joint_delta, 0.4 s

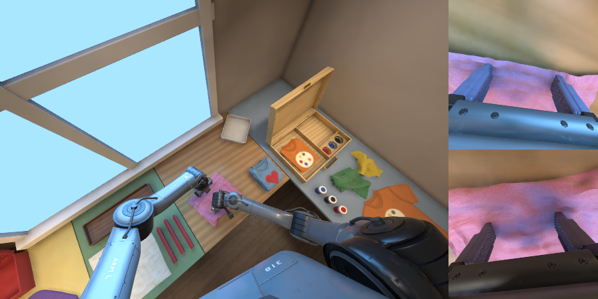R joints -2 8 -45 80 -16 -72 36, 280 -30 13, 0 0 -100, -42 91 0, 94. L joints 54 0 -117 52 -48 -14 -9, 398 25 14, 1 1 -100, 42 -91 0, 92. Torso joints 636. Base. Head -25 67. Camera 214 -24 966, 36 -17 -92, -42 -91 0

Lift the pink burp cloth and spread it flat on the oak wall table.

R490510492511508503506500 L495500500505500498502501 B500500500
